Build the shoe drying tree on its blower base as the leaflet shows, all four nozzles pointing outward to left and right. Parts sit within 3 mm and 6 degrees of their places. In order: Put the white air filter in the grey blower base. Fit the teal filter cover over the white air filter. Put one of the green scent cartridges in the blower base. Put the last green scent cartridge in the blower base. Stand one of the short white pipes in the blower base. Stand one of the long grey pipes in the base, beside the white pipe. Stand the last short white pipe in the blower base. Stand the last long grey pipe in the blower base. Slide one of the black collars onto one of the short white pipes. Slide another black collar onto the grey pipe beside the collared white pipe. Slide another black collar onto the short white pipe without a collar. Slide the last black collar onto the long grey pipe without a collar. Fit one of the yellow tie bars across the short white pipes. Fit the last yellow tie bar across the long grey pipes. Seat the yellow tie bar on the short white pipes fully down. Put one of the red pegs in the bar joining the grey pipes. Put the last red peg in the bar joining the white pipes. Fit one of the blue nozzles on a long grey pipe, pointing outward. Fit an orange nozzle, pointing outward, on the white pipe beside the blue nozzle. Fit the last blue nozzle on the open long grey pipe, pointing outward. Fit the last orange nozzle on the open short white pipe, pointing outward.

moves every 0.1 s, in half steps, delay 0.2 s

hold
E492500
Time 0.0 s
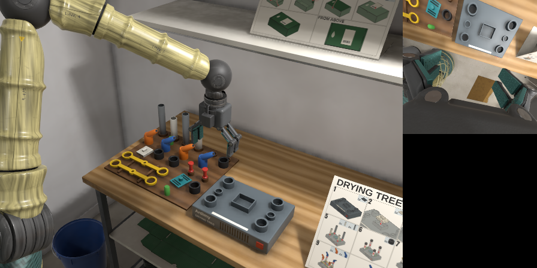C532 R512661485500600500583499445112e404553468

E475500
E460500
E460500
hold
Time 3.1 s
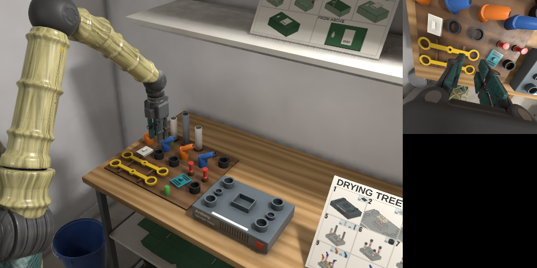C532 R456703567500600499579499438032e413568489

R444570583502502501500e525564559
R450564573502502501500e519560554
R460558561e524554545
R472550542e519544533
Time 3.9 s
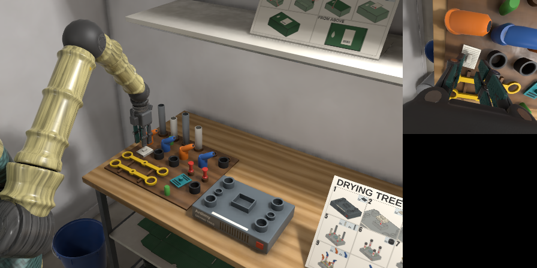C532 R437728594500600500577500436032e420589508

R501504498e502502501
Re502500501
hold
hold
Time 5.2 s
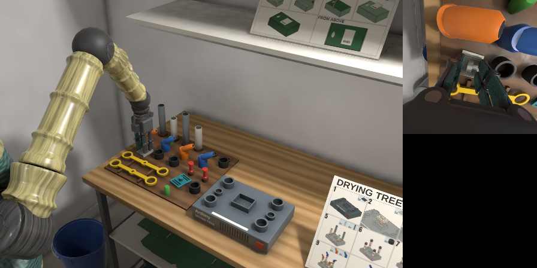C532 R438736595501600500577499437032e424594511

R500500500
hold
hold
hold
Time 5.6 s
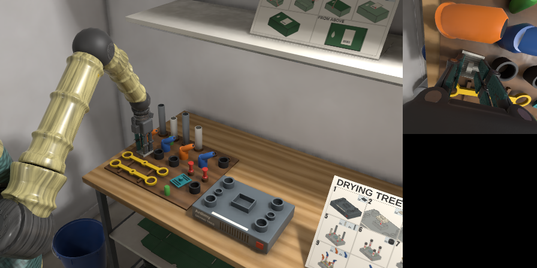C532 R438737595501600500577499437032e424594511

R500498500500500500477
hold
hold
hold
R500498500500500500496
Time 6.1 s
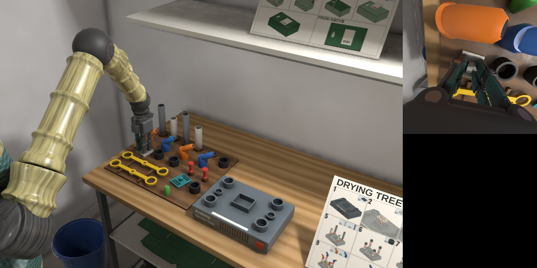C532 R438737595501600500577499437012e424594511

R500490500
R501476498
R508456491500504500500
R520440480500510500500
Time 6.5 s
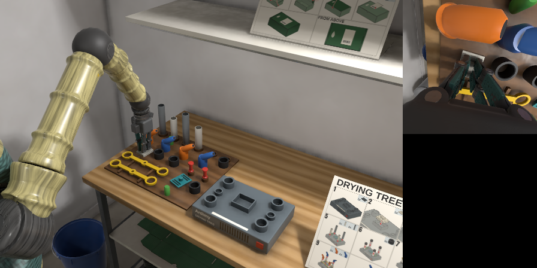C532 R438735595501600500577499437012e424593510

R543432460498518499500
R561434439497526500500
R578442425496532502500
R589450416494536500500
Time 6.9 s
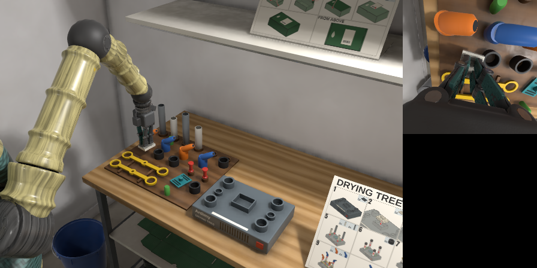C532 R445722588501600499571499429012e425582501

R594460413494540500500
R596466408496540499500
R597474407496540499500e533470449
R597478407494542500500
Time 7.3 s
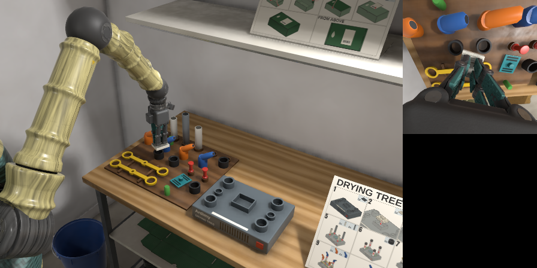C532 R464712570500600497548497412012e431572489

R598482408496542502500
R597486410496540502500
R597488409496540502500
R597490410496542502500
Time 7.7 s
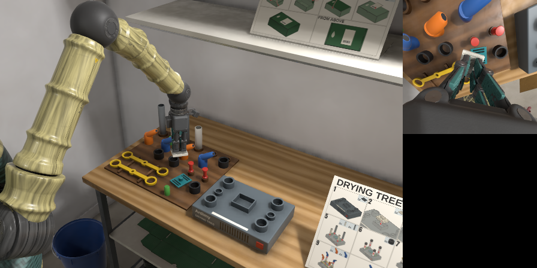C532 R485708550497600495519496402012e440568478

R600494406496542502500
R598496408496540502500
R597498410496540502500
R596502408496540502500
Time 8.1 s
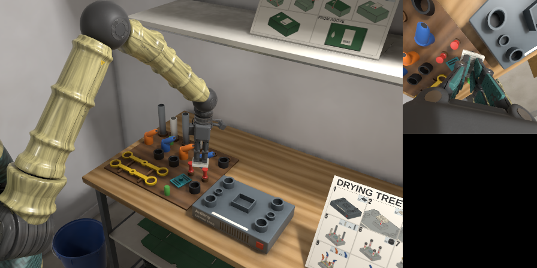C532 R506706530493600494488494401012e449567470

R593508411497540500500e552512468
R588512417499536502500
R576516428499532502500
R560518443499526502500
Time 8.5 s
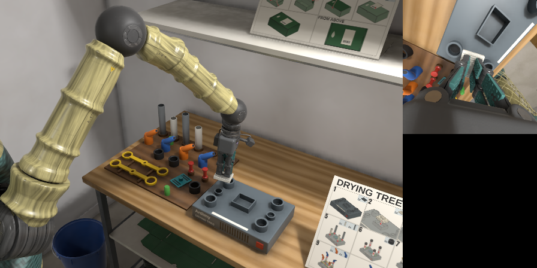C532 R527707510490599495459492409012e460569462

R540522463497518500500
R524524478498510499500
R510524488498504499500
R501520496
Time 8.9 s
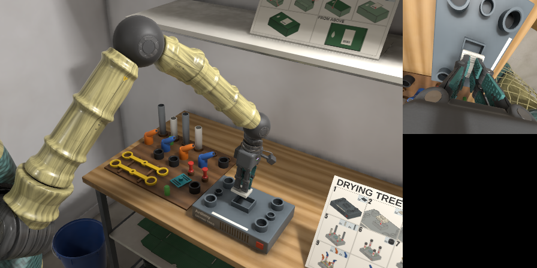C532 R539711499488599496445490417012e468573460

hold
R497502503
hold
hold
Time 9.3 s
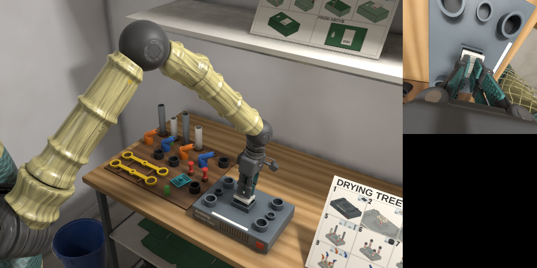C532 R540715498488599496444490418012e469575461

hold
R497502500
R496506499
R496508499500500503500
R497510500
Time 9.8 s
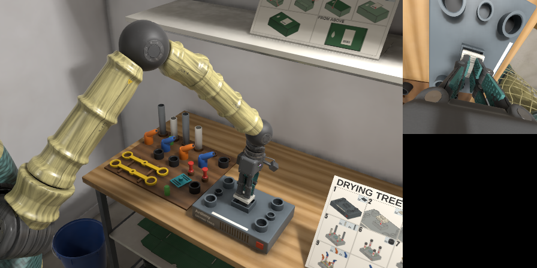C532 R539715498488599496444490418012e469575461

R500510500500500500500
R504506501
R507502501
R504504501502500494500
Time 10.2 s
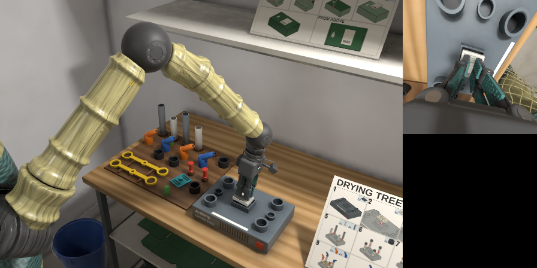C532 R539718498487599496444489418012e470576462

R497508500503500487500
R494506500504500483500
R494506500504500483500
R496508499502500489500
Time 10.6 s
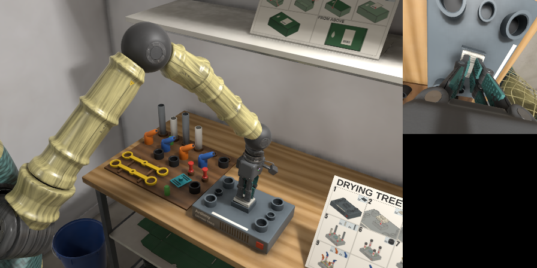C532 R539719498493600498443494418012e468575462

R497510500501500496500
R497512500
R499512502
R499512502
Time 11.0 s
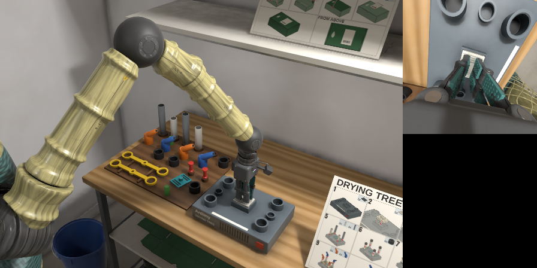C532 R539720498500600500443500418012e466574463

R499510502
R498510499
R500512500
hold
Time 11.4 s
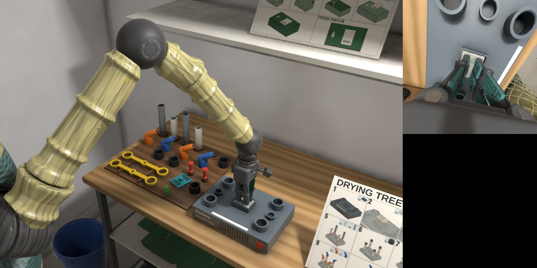C532 R539723498500600500443500418012e467575464

R500504500
R500500500
hold
hold
hold
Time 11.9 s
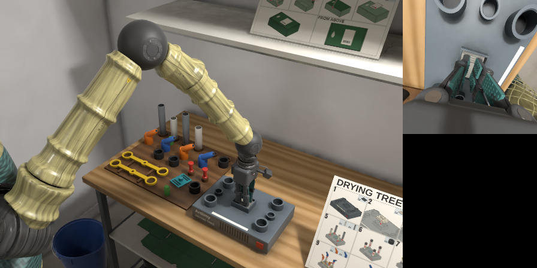C532 R539724498500600500443500418012e468575464

hold
hold
R500500500500500500510
R500500500500500500509
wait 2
R499494502
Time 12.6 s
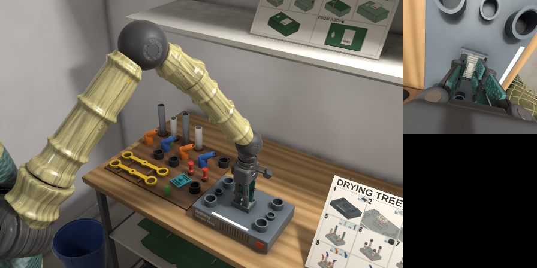C532 R539724498500600500443500418021e468575464

R499484502
R495474503
R488468508
R472468520
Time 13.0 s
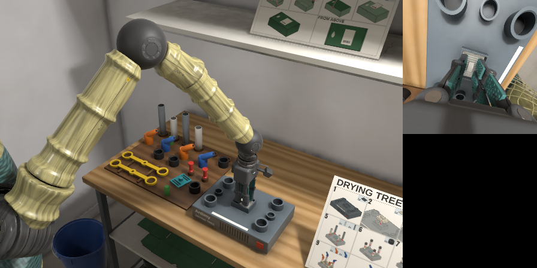C532 R539721498500600500443500418021e466574463

R453472536
R433478553
R414486568500498500500
R406494575
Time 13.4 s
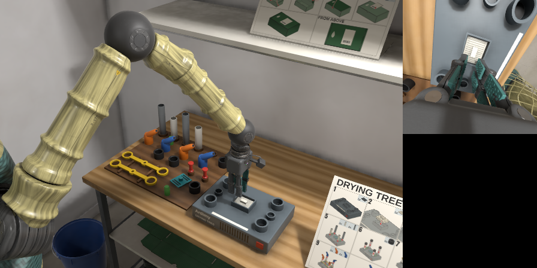C532 R527715507500600500443500418021e457569467

R403500578
R401508578
R401514578500498500500
R403518575
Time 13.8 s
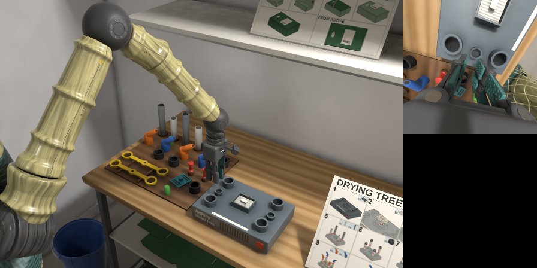C532 R508715522501600500444500417021e442568477

R407522573e455512540
R418528564500498503500e466516536
R433532553
R450536539
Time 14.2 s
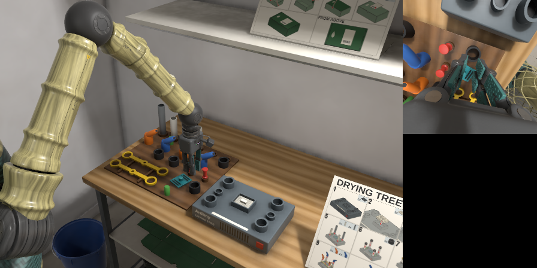C532 R488720538501600499445500416021e430571487

R468536525
R484532512
R496526505
R500514500
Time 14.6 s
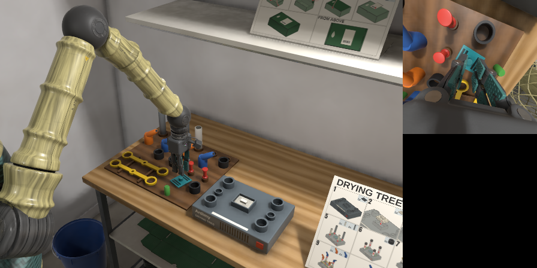C532 R481728544500600499445499416021e427575494

hold
hold
R500500500
hold
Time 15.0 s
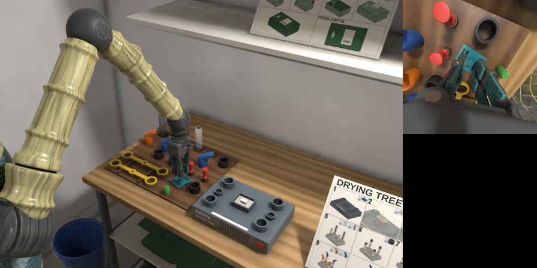C532 R480730544500600500445500416021e428576494

hold
hold
R501506498501500498515
R501514498
R501526498
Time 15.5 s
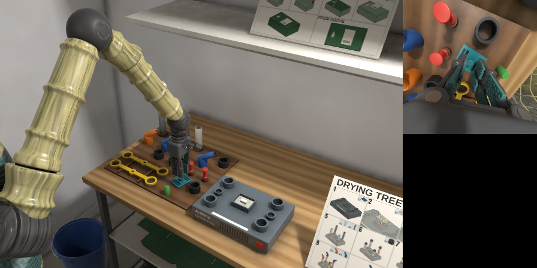C532 R481730544500600500445500416021e429577494

R501530498
R500526500
R500516500
hold
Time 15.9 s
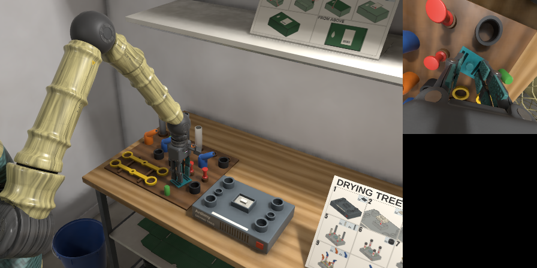C532 R481735544500600500445500416036e431580497

hold
hold
hold
hold
R499500502500500500473
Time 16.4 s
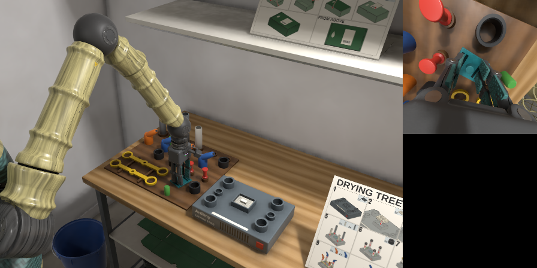C532 R481737544501600500445500416036e431580497

hold
hold
hold
hold
hold
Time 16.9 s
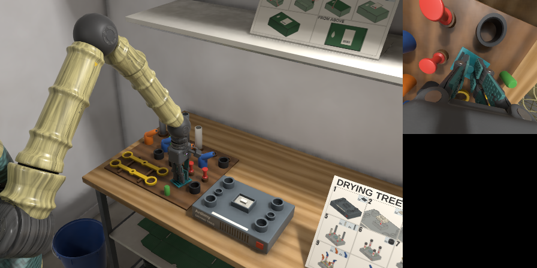C532 R481737544501600500445500416013e431580497

R500494500500500500494
R498484499
R503466497500498500500
R508446494501494498500
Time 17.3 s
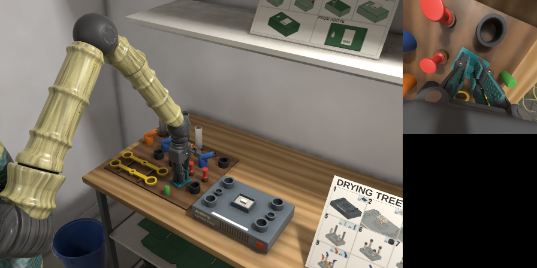C532 R481735544500600500445500416013e431579496

R521428481501482498500
R539418467502464501500
R559418453503448503500
R574428442503436503500
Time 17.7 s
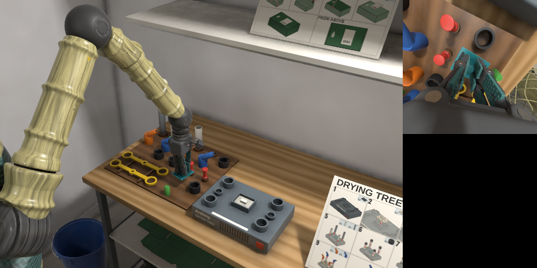C532 R486721540501600501458502409013e432570486

R581442438504430501500
R582454439506428502500
R579466439505428504500
R581474438502426504500e601510389
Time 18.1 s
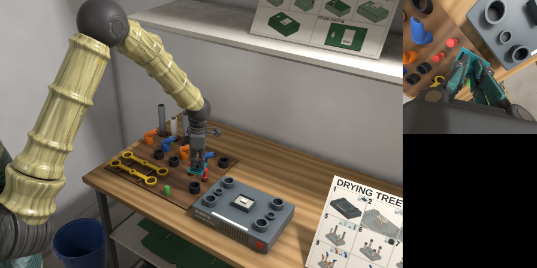C532 R502708527498600505508505400013e451563462

R579482436502428504500
R579488436502428504500
R578498438502430504500
R577506439500430503500
